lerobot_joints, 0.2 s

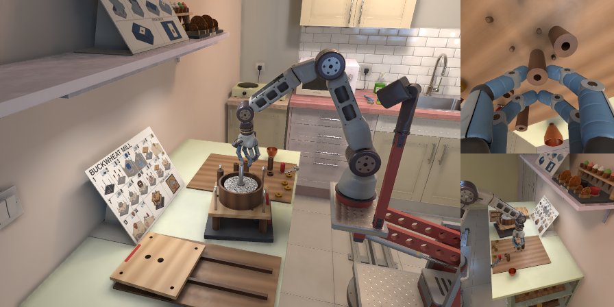R joints -5 21 108 -8 55 39, 791 12 82, -7 -12 -99, 86 -50 0, 19, tips 18 -17 147, 18 18 147, -18 7 143, -18 -7 143. Torso joints 338. Base. Camera 554 1312 746, 22 -88 -43, -97 -25 1
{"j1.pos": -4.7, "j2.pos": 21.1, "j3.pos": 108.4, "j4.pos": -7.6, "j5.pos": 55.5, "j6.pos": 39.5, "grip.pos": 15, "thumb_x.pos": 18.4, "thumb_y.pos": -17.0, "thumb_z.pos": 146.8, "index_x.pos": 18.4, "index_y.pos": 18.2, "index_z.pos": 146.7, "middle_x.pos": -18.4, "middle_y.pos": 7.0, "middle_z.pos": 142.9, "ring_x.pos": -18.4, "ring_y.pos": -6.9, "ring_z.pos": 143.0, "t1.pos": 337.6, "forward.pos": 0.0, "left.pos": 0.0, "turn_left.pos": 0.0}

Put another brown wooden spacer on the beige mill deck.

{"j1.pos": -5.2, "j2.pos": 18.4, "j3.pos": 106.5, "j4.pos": -7.3, "j5.pos": 60.0, "j6.pos": 37.8, "grip.pos": 4, "thumb_x.pos": 18.4, "thumb_y.pos": -8.4, "thumb_z.pos": 143.9, "index_x.pos": 18.4, "index_y.pos": 5.9, "index_z.pos": 142.7, "middle_x.pos": -18.4, "middle_y.pos": 5.1, "middle_z.pos": 142.3, "ring_x.pos": -18.4, "ring_y.pos": -5.0, "ring_z.pos": 142.3, "t1.pos": 337.6, "forward.pos": 0.0, "left.pos": 0.1, "turn_left.pos": 0.0}
